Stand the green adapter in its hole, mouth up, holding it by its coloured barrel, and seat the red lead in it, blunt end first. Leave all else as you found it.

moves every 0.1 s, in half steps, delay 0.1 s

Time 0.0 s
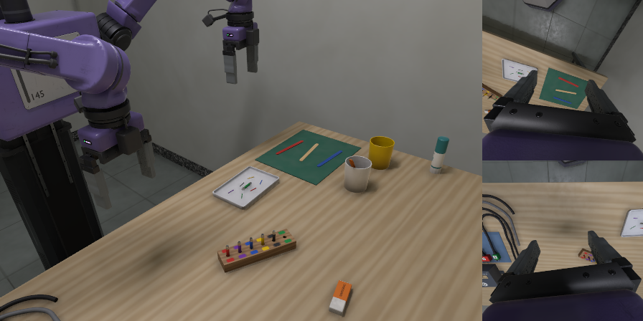C531 R445593379500600500553500585094e364518375 L497579485500600500553500585094e450508552

hold
R500504500 L500504500
R500516500e500518500 L500516500e500518500
R500534500e500536500 L500536500e500536500
R500554500e500552500 L500554500e500552500
R500564500e501558497 L500564500e502556499
R500564500e501558497 L500564500e502556499
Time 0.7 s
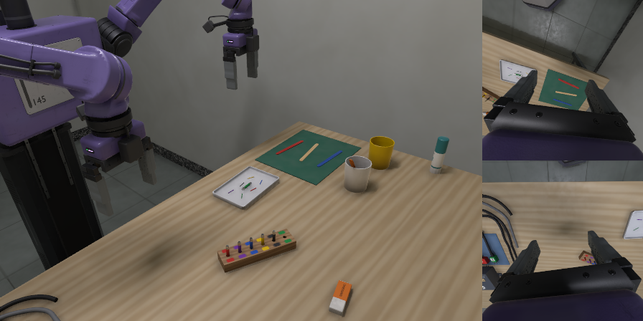C531 R445598379500600500553500585094e364523375 L497584485500600500553500585094e450513552

R500558500e501556497 L500558500e502554499
R500552500e500552500 L500552500e500552500
R500550500e500550500 L500550500e500552500
R500548500e498550501 L500548500e498550501
R500538500e497546503 L500536500e496548502
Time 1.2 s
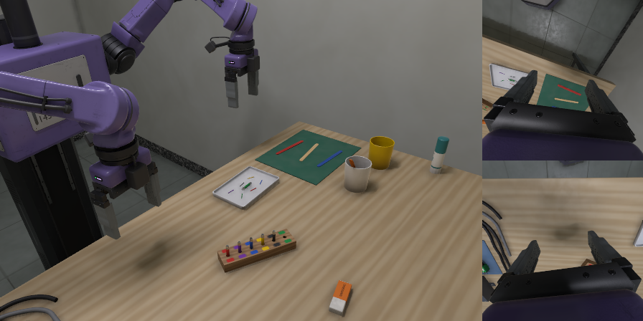C531 R445611379500600500553500585094e364535375 L497596485500600500553500585094e450524552

L500520500
hold
hold
hold
hold
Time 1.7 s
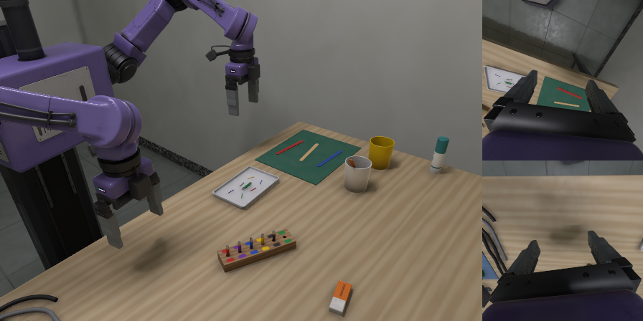C531 R445615379500600500553500585094e364540376 L497601485500600500553500585094e449530552

R510498493497500495500 L500502500500472500466
R519492485492500488500 L498502501500442500500
R534488473486500480500 L498500501500406500500e477470473
R546486466483500473500 L497498499500386500500
R556488459481500467500 L500498500500378500500
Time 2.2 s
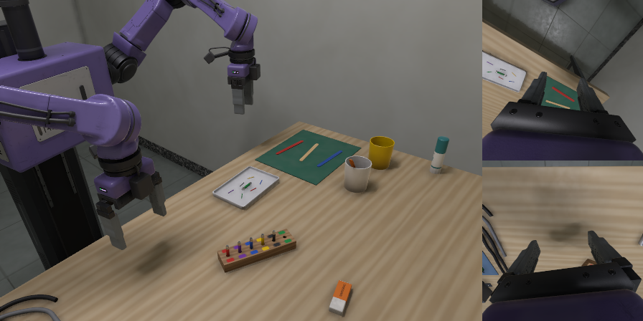C531 R449614376507600495553500585094e363540375 L497601485500600500519500598060e446526548

R562488454477500464500 L500500496498386501500e471466461
R564492453476500463500 L501502478494418507500
R564496453476500463500 L499504454486450513500
R563500456476500463500 L499508430479470521500
R562504454476500463500 L498512415474478525500
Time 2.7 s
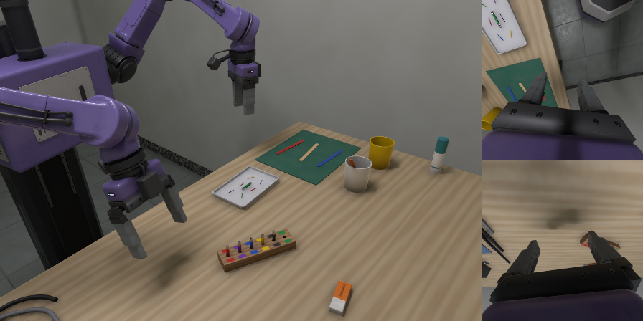C531 R462613366532592480553500585094e363542374 L497601480496600495456503590060e445523540

R561510455475500461500 L497514407471478529500
R558514458475498461500 L496516405469480529500e547546474
R551516463477498464500 L496518405470480531500e549552473
R546516470481498467500 L499522406471480533500
R535516475484500474500 L499530406471478533500
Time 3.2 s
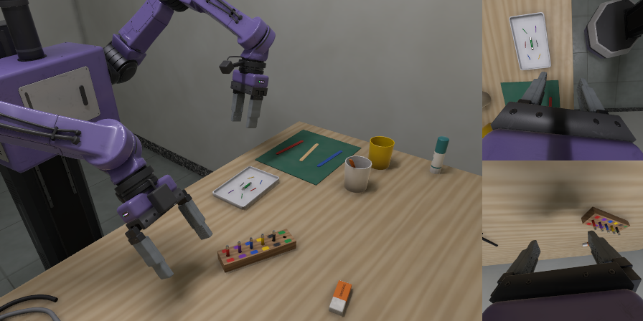C531 R474614358553578466553500585094e365544374 L496604462479595476442508581060e452530535

R525514482489500481500 L500538405472480535500
R513508490 L501544407474480534500
L501550411475482536500
L503556420476484533500
R500500500499500498500 L503556430478486530500
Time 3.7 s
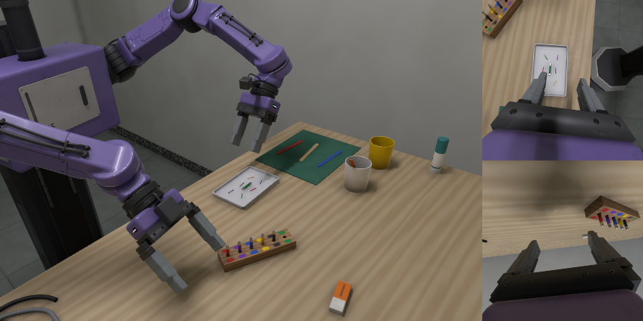C531 R479617354562568461553500585094e367546374 L497612442462581455429506570060e462544526

L504550446484488523500
R500500500 L503538459489490518500
L502524475
L501512488495498504500
hold
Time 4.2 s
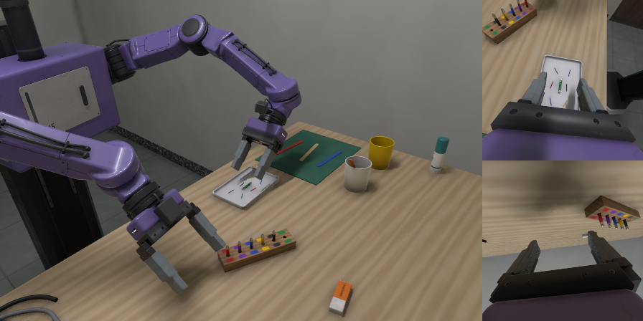C531 R479617354563567461553500585094e367546373 L497622431453568443423500563060e466558518

hold
hold
L498504501500500500460
L498512501500498500460
L499520503500498500460
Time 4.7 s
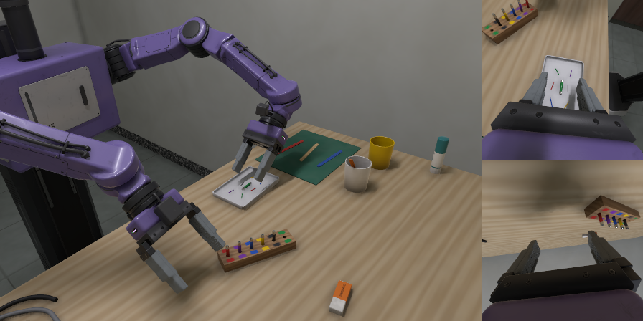C531 R479617354563567461553500585094e367546373 L497623431453567443423500563042e467559518

L499524503500498500483
L499524503
L498520501
L500516500
L500512500
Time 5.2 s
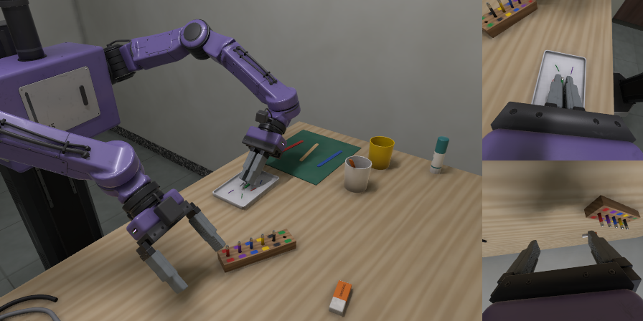C531 R479617354563567461553500585094e367546373 L497628431454567442422500563009e467561518

L500510500
hold
L500504500
hold
hold
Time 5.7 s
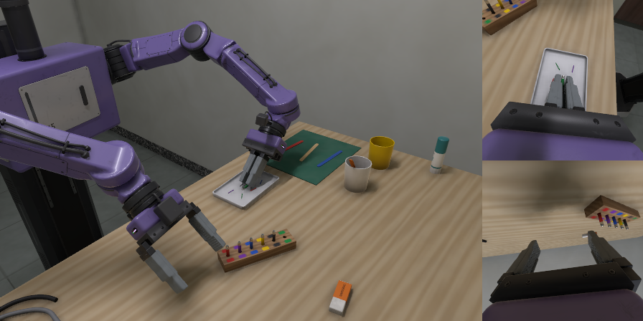C531 R479617354563567461553500585094e367546373 L497629431454567442422500563009e467561518

hold
L500502500500500500497
hold
hold
hold
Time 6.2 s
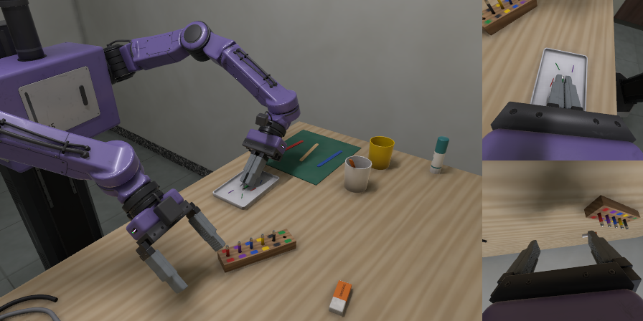C531 R479617354563567461553500585094e367546373 L497629431454567442422500563006e467561518

L500500500
L500494500
L500486500
L500470500
L498460501
L498456501
L500462500
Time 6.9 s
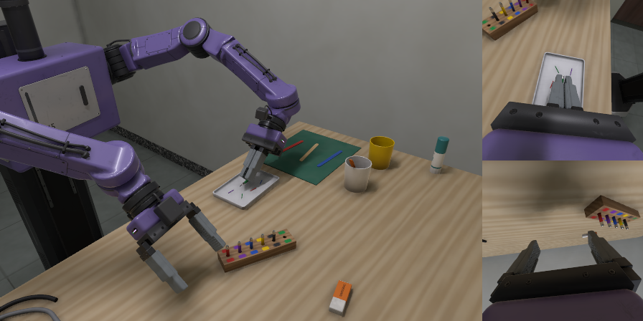C531 R479617354563567461553500585094e367546373 L497624431454567442422500563006e467559519

L500476500
hold
hold
hold
L500500500486518484500
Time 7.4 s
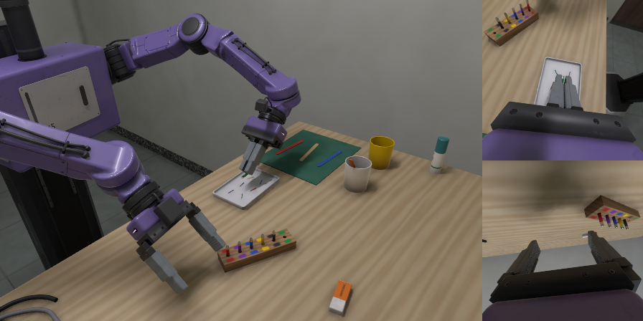C531 R479617354563567461553500585094e367546373 L497620431454567442422500563006e466557519

L500500500472540467500
L500500500455564446500
L500500500445578433500
L500500500439586425500
L500500500437590421500e509526520
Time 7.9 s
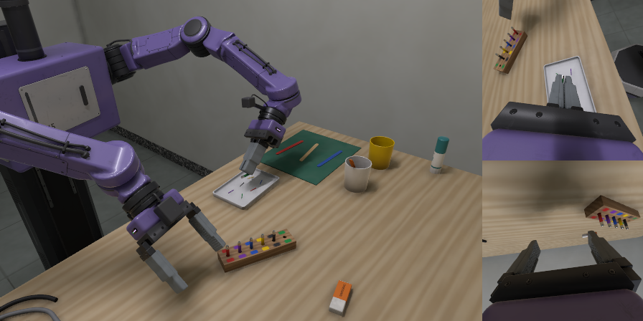C531 R479617354563567461553500585094e367546373 L497620431453567442456540581006e467559521

L500498500436592419500
L501500502437592421500
L500498500440586426500
L501498497447576432500
L505492478463550444500
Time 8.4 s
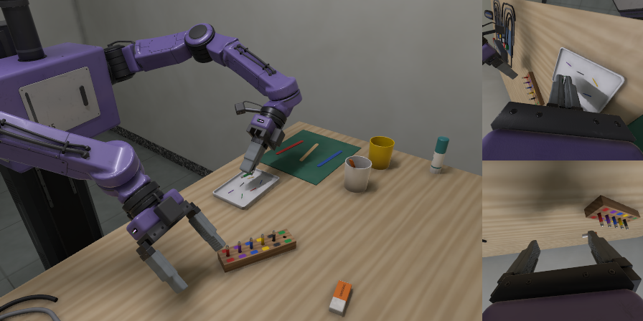C531 R479617354563567461553500585094e367547373 L497620431453567442540574554006e469564524

L511484457479524455500
L520476434488504459500
L525474420492494459500
L529476414493492457500
L531480413494490454500
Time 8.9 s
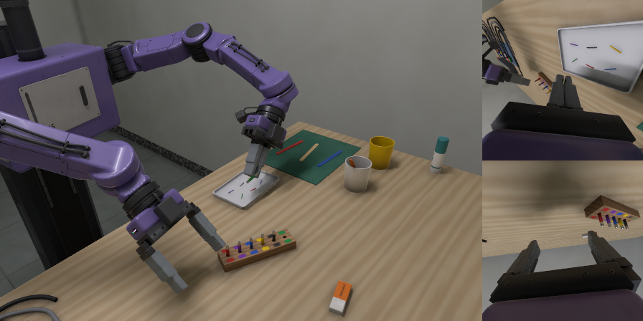C531 R479617354563567461553500585094e367547373 L500616420468572439570562536006e468562520

L531484413496490453500
L531488415498490453500
L532492417499490454500
L533498419501492453500
L532504421501492455500
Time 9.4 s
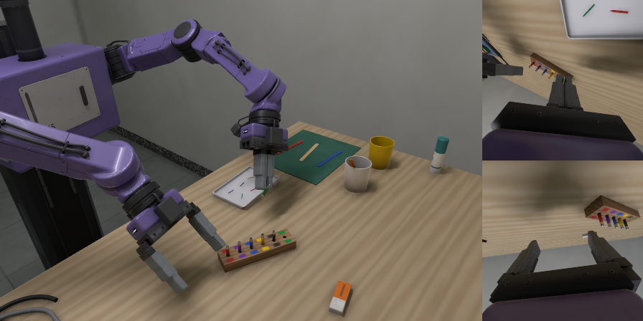C531 R479617354563567460553500585094e367547373 L507614402497577436585536539006e463558507

L532508426503492454500
L530510431504492456500
L527510439504492461500
L520510453504492470500
L515508465503494477500
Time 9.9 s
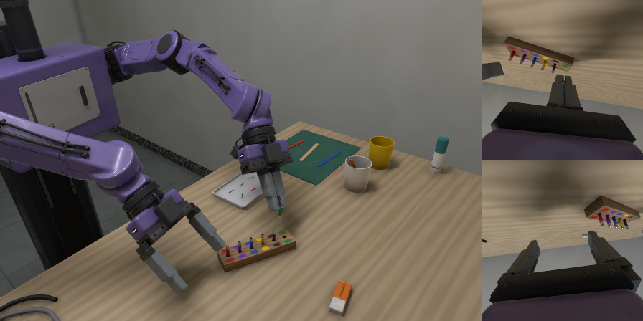C531 R479617354563567461553500585094e367547373 L514616387523576439590508544006e455562491

hold
hold
hold
L500500500
hold
hold
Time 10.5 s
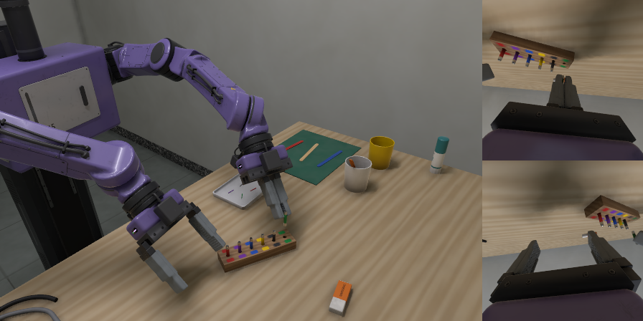C531 R479617354563567461553500585094e367547373 L515616384530574440589500546006e451565485

L499512498
L499524498
L499532498
L500534500
L500526500
L498518501
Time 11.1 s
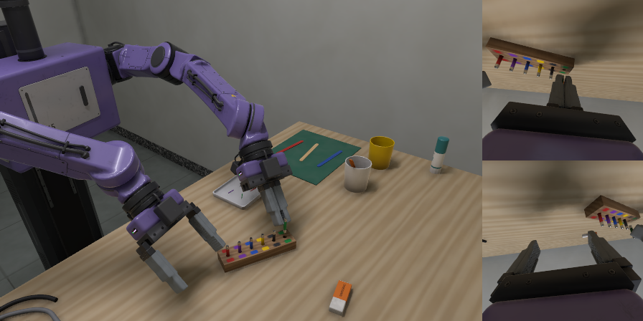C531 R479617354563567461553500585094e367547373 L515621383530574440589500546006e451568485

L498512501
L500510500
L500508500
hold
hold
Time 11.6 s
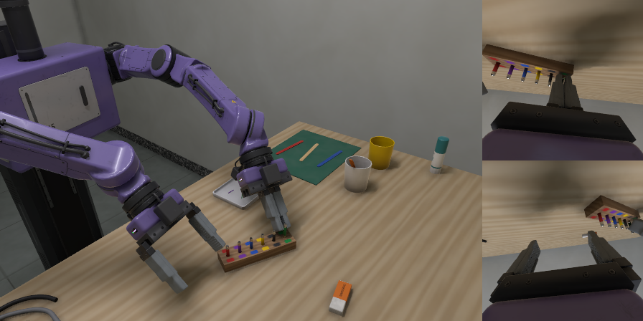C531 R479617354563567461553500585094e367547373 L515624383530574440589500546006e451569484

hold
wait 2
L500500500
L500502500
hold
L500500500499500498510
